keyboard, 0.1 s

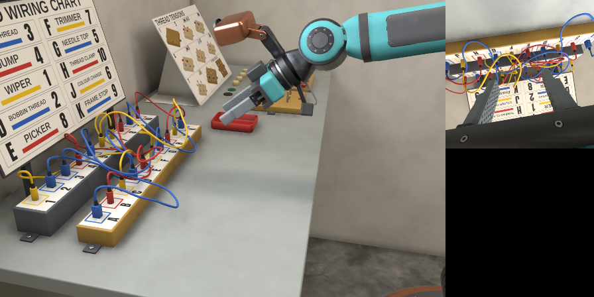R 12 297 838, -79 61 7, -8 0 -100, 60. Base. Camera 455, 0 41 91, 100 0 0

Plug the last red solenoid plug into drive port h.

esc
